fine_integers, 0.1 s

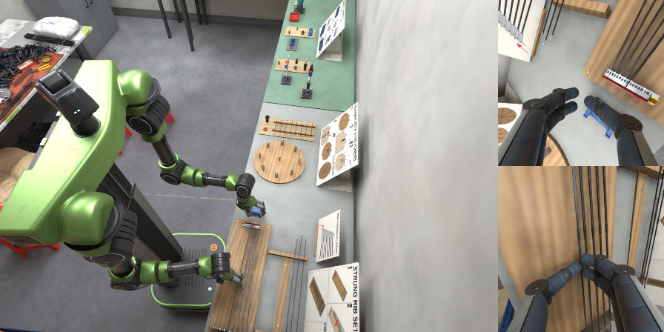R 370 -199 846, 49 -10 -87, 85 -15 50, 0, tips 0 -8 146, 12 8 147, -12 8 147. L 470 107 896, 54 -8 -84, -83 -20 -52, 8, tips 0 13 145, 12 -12 146, -12 -12 146. Base. Camera 474 -470 2178, -4 55 -83, 100 2 -3
37009,-19855,84554,20635,17361,4562,0,0,-817,14562,1151,848,14681,-1152,790,14708,47019,10671,89650,-21126,17673,-7033,800,0,1334,14532,1152,-1176,14633,-1151,-1176,14633,0,0,0

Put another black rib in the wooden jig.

36963,-19789,84228,20633,17362,4568,0,0,-350,14335,1151,452,14545,-1151,371,14561,47011,10669,89652,-21125,17672,-7039,878,0,1397,14583,1152,-1208,14645,-1151,-1208,14645,-2,-12,-1
